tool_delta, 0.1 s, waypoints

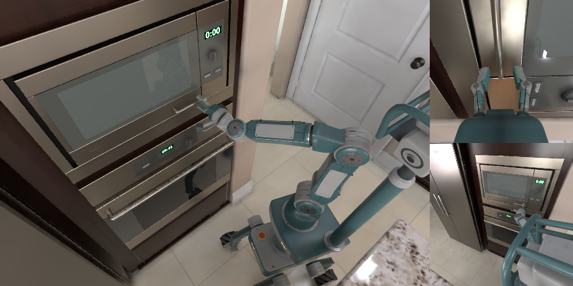R -64 718 749, -69 1 72, -1 -100 0, 36. Base. Camera 2029, -1 79 61, 100 1 0

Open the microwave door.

R500500513500500500500 B500500500
